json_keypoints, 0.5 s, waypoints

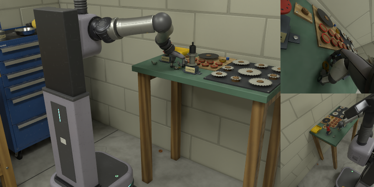R 443 -334 857, 1 -1 -100, 67 -74 2, 22, tips 13 15 90, 13 63 91, 5 36 63, -8 34 55. Base. Camera -960 -1235 1390, 70 60 -38, 64 -77 -3
{"arm": {"points": [441.3, -332.9, 977.2, 428.8, -318.4, 856.8, 457.1, -349.8, 857.5], "thumb": [13.2, 15.1, 90.0], "index": [13.5, 63.4, 91.0], "middle": [5.2, 36.4, 62.5], "ring": [-8.4, 34.0, 55.2]}, "base": [0.0, 0.0, 0.000]}

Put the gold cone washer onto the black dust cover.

{"arm": {"points": [439.6, -331.1, 974.7, 430.0, -320.1, 854.2, 453.8, -346.5, 855.2], "thumb": [14.1, 19.6, 90.0], "index": [14.4, 58.8, 91.4], "middle": [5.2, 36.5, 61.8], "ring": [-8.4, 34.1, 55.1]}, "base": [0.0, 0.1, 0.000]}
